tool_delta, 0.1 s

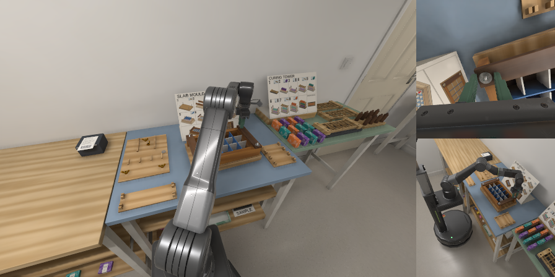R 205 525 798, 0 100 0, 9 0 -100, 30. Base. Camera 1491, 0 62 78, 100 0 0

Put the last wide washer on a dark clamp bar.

R499501485500500500500 B500500500
